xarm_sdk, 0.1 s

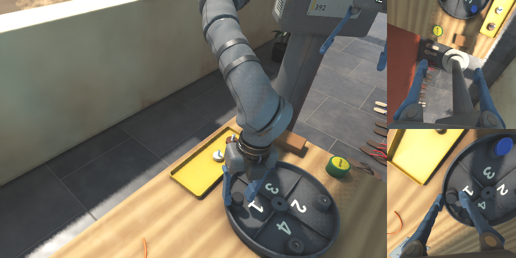R 676 -347 856, 0 0 -100, -19 98 0, 40. L 411 -66 1101, 0 0 -100, -51 -86 0, 124. Camera 1055 -490 1397, -75 4 -66, -1 100 7
right.set_servo_cartesian([676.3, -346.9, 856.4, 179.9, -0.1, -168.9])
right.set_gripper_position(271)
left.set_servo_cartesian([410.7, -66.4, 1101.0, 179.9, 0.0, -30.5])
left.set_gripper_position(850)

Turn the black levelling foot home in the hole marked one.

right.set_servo_cartesian([676.4, -347.1, 856.6, 179.9, -0.1, -132.9])
left.set_servo_cartesian([410.8, -66.4, 1101.1, 179.9, 0.0, -30.5])
